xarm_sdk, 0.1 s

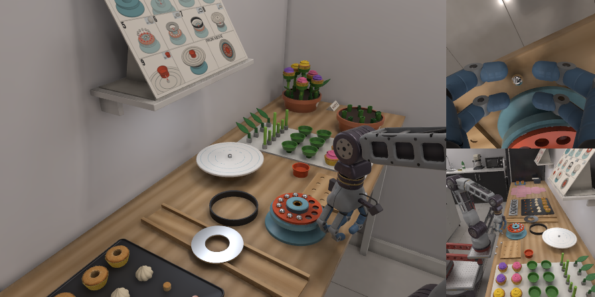R 542 -113 34, 0 1 -100, 41 91 1, 22, tips 19 -19 131, 18 19 130, -18 20 130, -18 -20 130. Camera 412 624 652, 48 -74 -47, -84 -54 -2
arm.set_servo_cartesian([542.5, -113.2, 33.8, 179.4, 0.0, 156.0])
arm.set_gripper_position(151)
arm.move_thumb(18.8, -19.3, 130.6)
arm.move_index(18.4, 19.1, 130.5)
arm.move_middle(-18.4, 19.8, 130.3)
arm.move_ring(-18.4, -19.9, 130.4)

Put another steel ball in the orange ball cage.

arm.set_servo_cartesian([538.2, -116.0, 16.8, 179.7, -0.2, 157.0])
arm.set_gripper_position(152)
arm.move_thumb(18.8, -18.4, 130.4)
arm.move_index(18.4, 18.5, 130.3)
arm.move_middle(-18.4, 19.5, 130.3)
arm.move_ring(-18.4, -19.7, 130.4)
